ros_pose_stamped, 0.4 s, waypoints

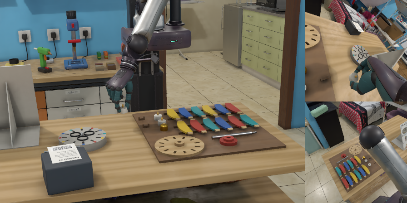R 521 -200 78, -1 0 -100, 65 -76 -1, 14, tips 16 26 124, 15 65 125, 6 44 63, -10 41 57, -22 41 51. Base. Camera 1966 -395 561, -93 20 -30, 21 98 -3
pose: {position: {x: 0.5210, y: -0.2002, z: 0.0782}, orientation: {x: -0.939, y: -0.344, z: 0.003, w: 0.003}}
gripper: {position: 0.0137}
thumb: {thumb_x: 0.0156, thumb_y: 0.0258, thumb_z: 0.1242}
index: {index_x: 0.0150, index_y: 0.0646, index_z: 0.1251}
middle: {middle_x: 0.0064, middle_y: 0.0443, middle_z: 0.0632}
ring: {ring_x: -0.0100, ring_y: 0.0413, ring_z: 0.0570}
little: {little_x: -0.0215, little_y: 0.0412, little_z: 0.0513}
base: {forward: 0.0000, left: 0.0000, turn_left: 0.000}

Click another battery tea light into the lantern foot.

pose: {position: {x: 0.5864, y: -0.3007, z: 0.0907}, orientation: {x: -0.886, y: -0.463, z: -0.002, w: 0.001}}
gripper: {position: 0.0003}
thumb: {thumb_x: 0.0172, thumb_y: 0.0446, thumb_z: 0.1192}
index: {index_x: 0.0178, index_y: 0.0467, index_z: 0.1192}
middle: {middle_x: 0.0063, middle_y: 0.0445, middle_z: 0.0629}
ring: {ring_x: -0.0104, ring_y: 0.0416, ring_z: 0.0568}
little: {little_x: -0.0209, little_y: 0.0405, little_z: 0.0517}
base: {forward: -0.0002, left: 0.0001, turn_left: 0.000}
